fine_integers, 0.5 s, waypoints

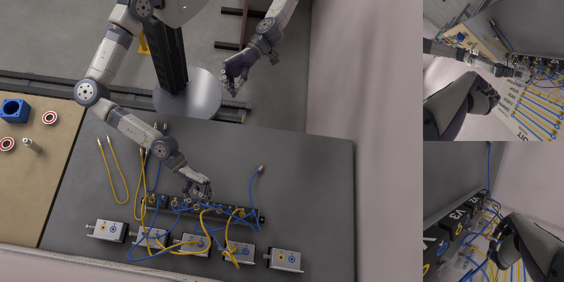R 661 -560 130, 64 -67 -38, 73 69 0, 1, tips 18 36 106, 18 58 108, 6 45 62, -10 43 56, -22 42 51. L 539 -250 332, 54 -84 4, 72 48 50, 0, tips 14 -46 122, 22 -51 126, 4 -49 125, -13 -51 122, -28 -53 109. Base. Camera 838 -680 1184, -26 28 -92, 75 67 -1
66110,-55976,13049,7870,18334,-5319,84,1788,3559,10576,1841,5810,10772,634,4475,6248,-1043,4259,5594,-2204,4177,5107,53891,-24983,33191,10745,11135,-3779,0,1425,-4644,12221,2212,-5092,12580,373,-4871,12453,-1251,-5100,12190,-2758,-5308,10921,0,0,0

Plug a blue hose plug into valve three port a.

68290,-55322,9608,7891,18319,-5323,0,1995,4558,10077,2030,4833,10173,636,4450,6258,-1017,4224,5611,-2140,4098,5140,53912,-24971,33180,10744,11138,-3778,53,1867,-6788,11145,1931,-3468,11856,489,-4356,12184,-1253,-5189,12189,-2750,-5305,10923,33,15,0
